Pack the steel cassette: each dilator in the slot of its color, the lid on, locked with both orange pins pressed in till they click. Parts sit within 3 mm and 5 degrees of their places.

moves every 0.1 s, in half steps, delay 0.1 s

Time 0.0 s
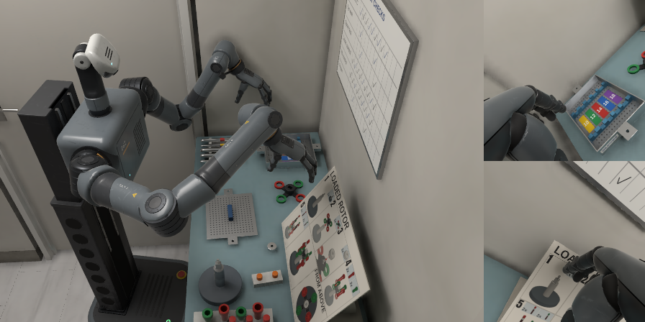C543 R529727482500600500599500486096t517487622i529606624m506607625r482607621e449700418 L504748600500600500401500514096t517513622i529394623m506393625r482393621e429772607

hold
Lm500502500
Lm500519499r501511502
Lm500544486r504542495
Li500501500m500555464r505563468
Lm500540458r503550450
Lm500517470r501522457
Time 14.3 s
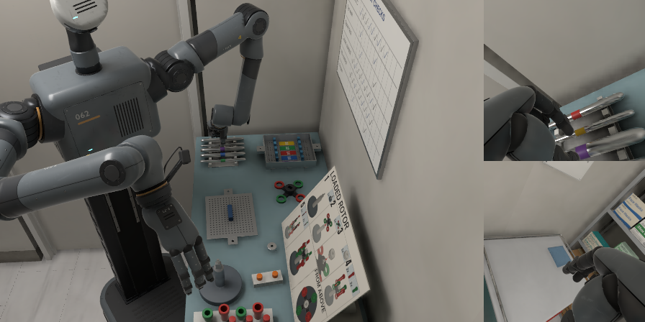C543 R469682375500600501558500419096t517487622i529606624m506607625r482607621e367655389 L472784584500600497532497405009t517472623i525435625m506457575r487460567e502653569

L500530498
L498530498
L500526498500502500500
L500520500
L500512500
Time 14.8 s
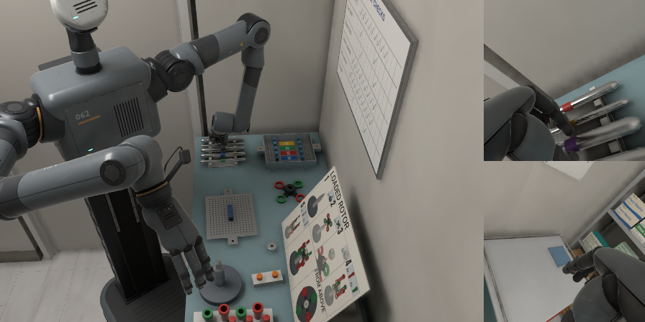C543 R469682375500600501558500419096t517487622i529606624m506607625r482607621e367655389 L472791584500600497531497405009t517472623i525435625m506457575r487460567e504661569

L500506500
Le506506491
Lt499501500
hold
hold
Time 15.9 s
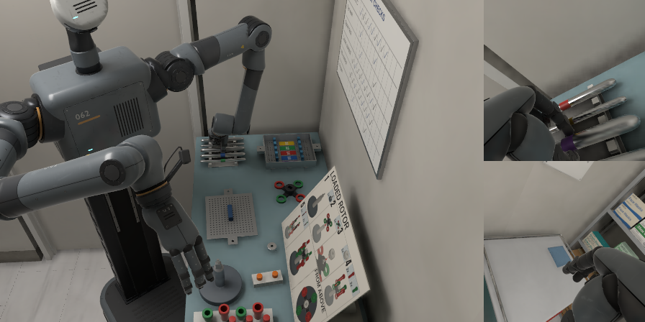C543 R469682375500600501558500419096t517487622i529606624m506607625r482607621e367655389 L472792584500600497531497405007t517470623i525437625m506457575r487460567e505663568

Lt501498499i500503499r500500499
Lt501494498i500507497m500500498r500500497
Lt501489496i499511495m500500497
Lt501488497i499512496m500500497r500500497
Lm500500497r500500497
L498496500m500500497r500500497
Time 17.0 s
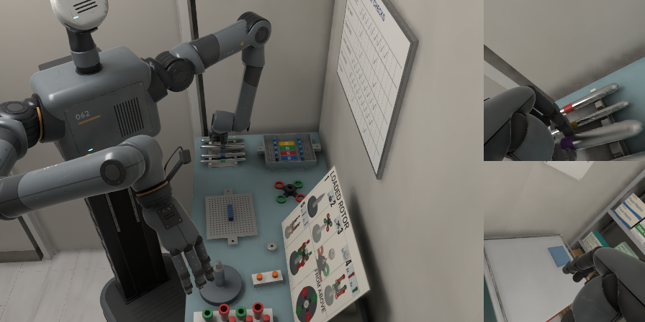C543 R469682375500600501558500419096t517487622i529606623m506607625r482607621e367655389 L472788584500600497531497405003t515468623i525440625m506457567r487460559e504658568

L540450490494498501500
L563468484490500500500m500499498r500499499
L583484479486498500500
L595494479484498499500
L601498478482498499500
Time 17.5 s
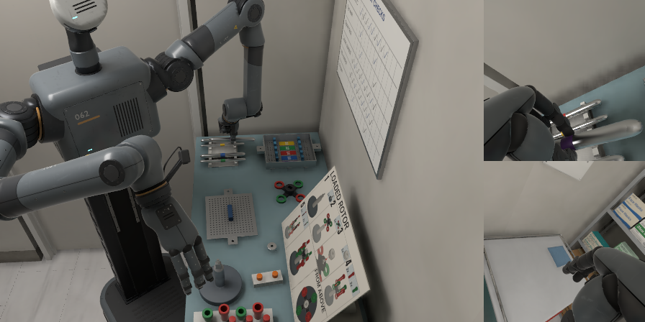C543 R469682375500600501558500419096t517487622i529606624m506607625r482607621e367655389 L485777580500600490533491406003t516468623i525440625m506456564r487458557e499642567

L599500478482498499500
L597498476482498499500
L597498476484498499500
L597498478484498499500
L597500478482500499500
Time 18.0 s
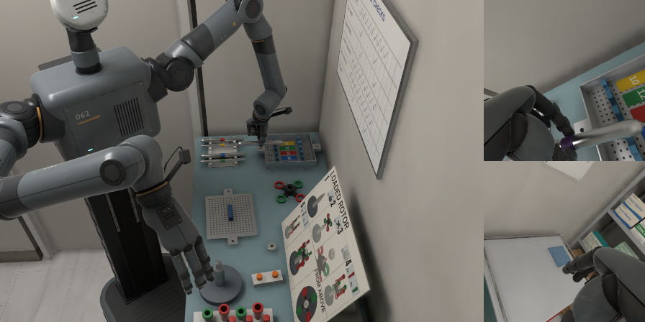C543 R469682375500600501558500419096t517487622i529606623m506607625r482607621e367655389 L513777573501597475535476409003t516468623i525440625m506456564r487458557e498640567

L593502479484500499500
L583506479484498499500
L563516484484498499500
L542526493486498498500
L519528497490498498500t504489497r500499500
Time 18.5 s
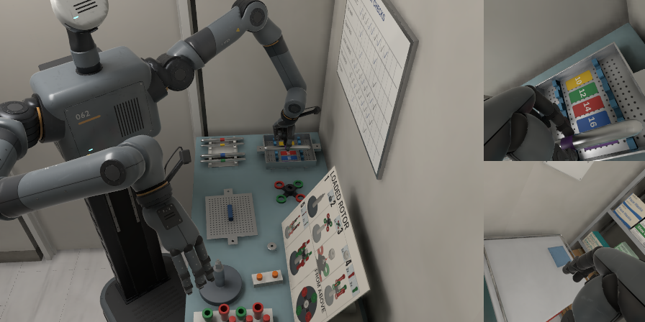C543 R469682375500600501558500419096t517487622i529606623m506607625r482607621e367655389 L536779567500592460536463415003t516468623i525440625m506456564r487458557e501648567

L504522501494498499500
L498512502
L498502502498500498500
hold
hold
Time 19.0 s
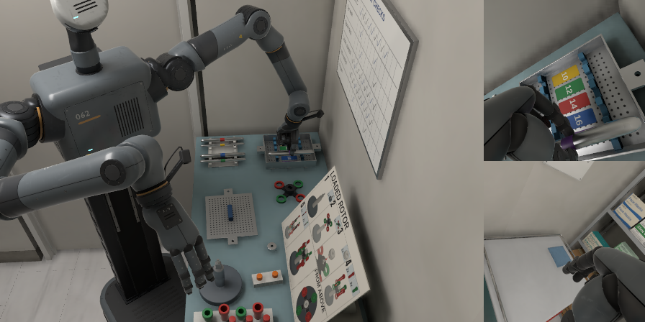C543 R469682375500600501558500419096t517487622i529606623m506607625r482607621e367655389 L539784567502589455537458417004t517468623i525440625m506456564r486457557e503653567

hold
hold
L498506500500502500500
L498514498500504498500
L498520498500504498500
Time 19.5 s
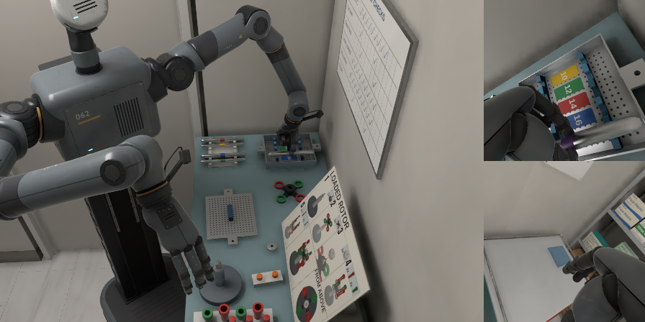C543 R469682375500600501558500419096t517487622i529606624m506607625r482607621e367655389 L539785567502589455536457417004t517468623i525440625m506456564r486457557e503653567

L498522500500504498500
L498520500
L500516500500502500500
L500514500
L498512500
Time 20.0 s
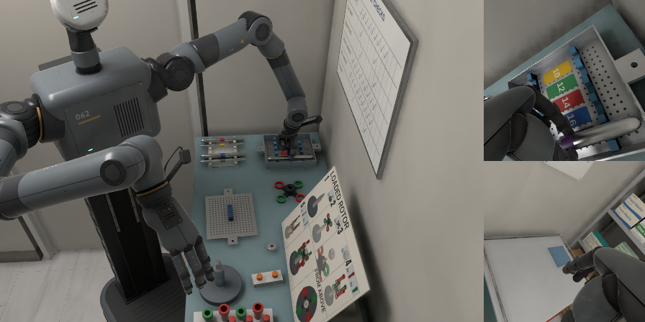C543 R469682375500600501558500419096t517487622i529606623m506607625r482607621e367655389 L539790567501589455533457416004t517468623i525440625m506456564r486457557e505658567

L498508500500500498500
L500506500
L500504500
hold
hold
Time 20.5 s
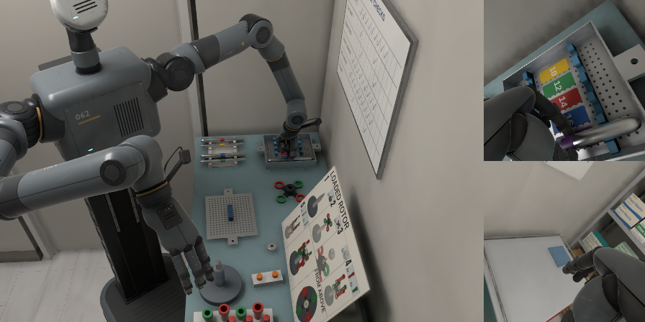C543 R469682375500600501558500419096t517487622i529606623m506607625r482607621e367655389 L539792567502589455533457416004t517468623i525440625m506456564r486457557e505660567

Lt502492498i499509497
Lt501497499i500503499
Lt500501500i500499500
Lt500501500i500499500
Lt500502500i500498500
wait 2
L500496502
L499490504
L499478508m500501503r500501502
L498468510i500499500m500500506r500502506
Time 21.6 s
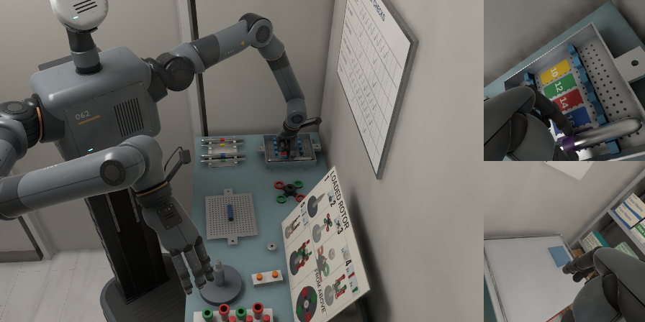C543 R469682375500600501558500419096t517487622i529606624m506607625r482607621e367655389 L539791567502589455533457416008t516471623i525437625m506456564r486457557e505659567

L492454509t500501500m500501507r500503507
L483446507502500500500m500500506r500501506
L460454508506500501500m500500505r500500504
L436468508508500501500
L417484510508500501500m500500502r500500502
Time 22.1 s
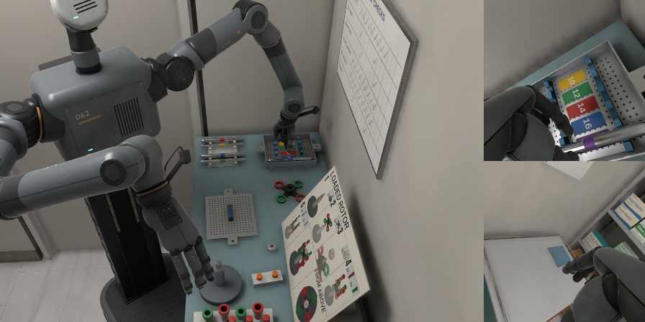C543 R469682375500600501558500419096t517487622i529606623m506607625r482607621e367655389 L534780569502590457533459415009t516471623i525436625m506457573r487460565e501647568

L407496511510500502500
L403500512512500502500
L403500510512500502500
L403500510512500500500
L401502510512498500500
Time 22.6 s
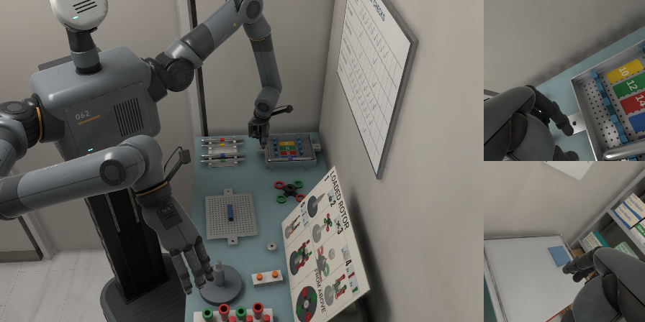C543 R469682375500600501558500419096t517487622i529606624m506607625r482607621e367655389 L509778573501594466533468411009t516471623i525436625m506457575r487460567e498639567

L401500512514498502500
L403500512514500502500
L407504511512500502500
L417510508512500502500
L436520508514500500500
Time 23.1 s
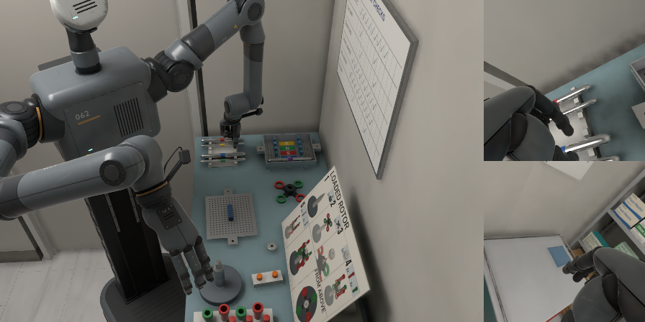C543 R469682375500600501558500419096t517487622i529606624m506607625r482607621e367655389 L482778576501597477533478408009t516471623i525436625m506457575r487460567e499641566

L461528504512498500500
L482530499508498501500
L496524499506500501500
L500512500
L500502500502500500500
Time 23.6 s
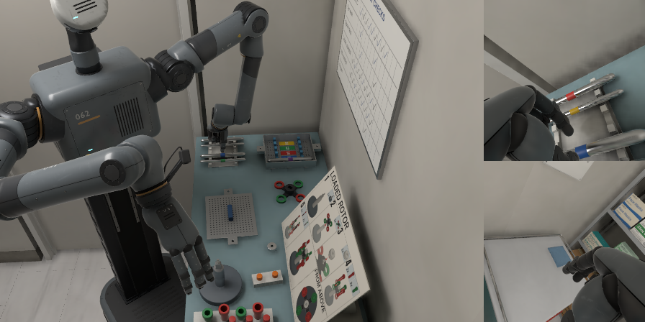C543 R469682375500600501558500419096t517487622i529606623m506607625r482607621e367655389 L472785577501599485534486407009t516471623i525436625m506457575r487460567e502652568

hold
hold
L500510498t500501500
L501520496t500500501
L501526494
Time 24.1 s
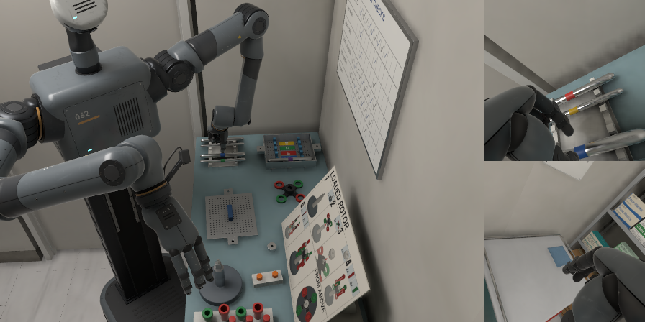C543 R469682375500600501558500419096t517487622i529606623m506607625r482607621e367655389 L472786577500599486534487407009t516472623i525436625m506457575r487460567e502653569

L501528494
L499524494
L499516496
hold
L500502500t501500499
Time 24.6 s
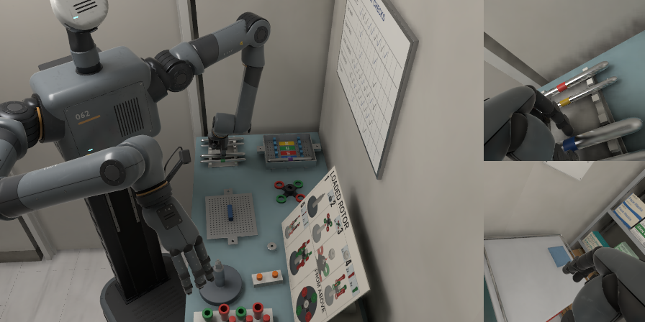C543 R469682375500600501558500419096t517487622i529606624m506607625r482607621e367655389 L472792575500599486534487407008t516471624i525436625m506457575r487460567e504660569

hold
hold
hold
hold
hold
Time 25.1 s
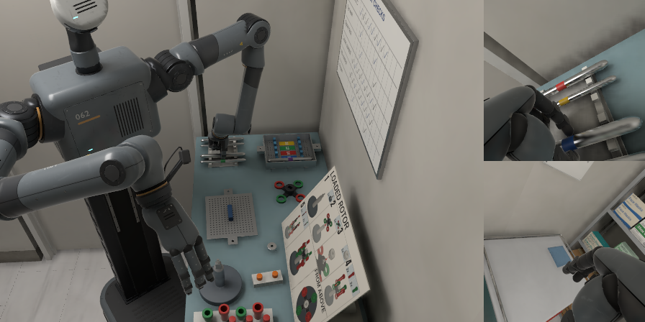C543 R469682375500600501558500419096t517487622i529606624m506607625r482607621e367655389 L472793575500599486534487407008t517471623i525436625m506457575r487460567e504661569

Li500502500
Lt500497501i500505500
hold
Lt500496500i500505500
Lt500499500i500502500
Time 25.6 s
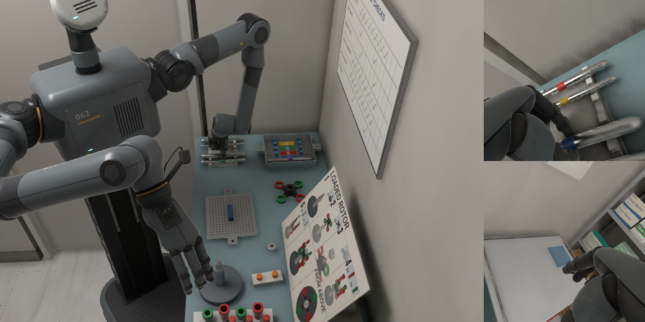C543 R469682375500600501558500419096t517487622i529606624m506607625r482607621e367655389 L472793575500599486534487407005t517469624i525439625m506457575r487460567e504661569

Lt500495498i500505498r500500499
Lt500490497i499510496m500500497r500500497
Lt501486496i499513495
Lm500500497r500500497
L500498500m500500497r500500497
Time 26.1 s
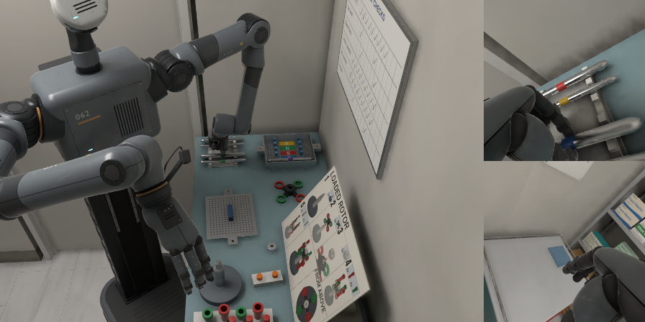C543 R469682375500600501558500419096t517487622i529606623m506607625r482607621e367655389 L472793575500599486534487407002t516467623i525441625m506456572r487460564e504661569

L500494500m500500497r500500497
L500482500m500500497r500500497
L500470500
L504454499t504488496m500500497r500499497
L510442500
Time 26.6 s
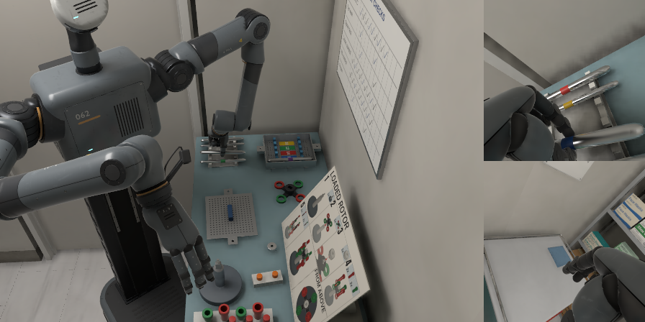C543 R469682375500600501558500419096t517487622i529606624m506607625r482607621e367655389 L473788575500599486534487407001t515467623i525441625m506456568r487459560e503657569

L531448499498500500500m500500497r500499498
L555462499494500499500
L579480499492498501500t503488497i499513495m500499498r500499499e480456497
L593492501492498501500
L599498500490498500500
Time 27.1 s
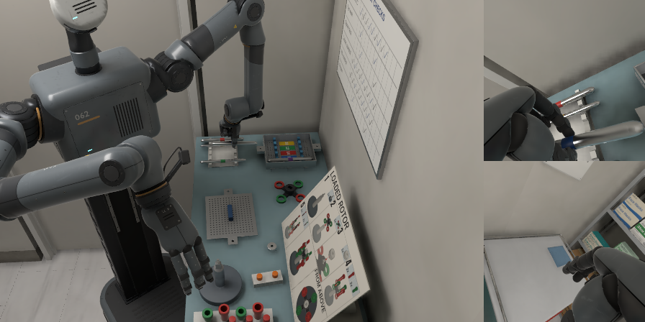C543 R469683375500600501558500419096t517487622i529606624m506607625r482607621e367655389 L487778575500598482535483408002t516467623i525441625m506456564r487458557e499641566

L599500500490498500500
L598500498490500500500
L596498498490500498500
L597498500490498498500
L595498500490498500500
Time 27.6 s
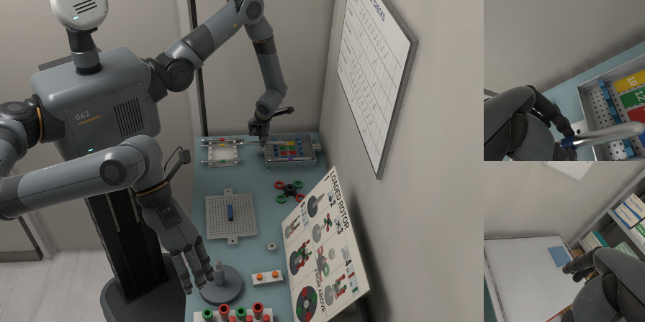C543 R469682375500600501558500419096t517487622i529606624m506607625r482607621e367655389 L514777575500597474536475410002t516467623i525441625m506455564r486457557e498641567

L593500499490498500500
L589504499490498498500
L567516499492498499500
L545526499492498499500t504488496
L520528499494498499500
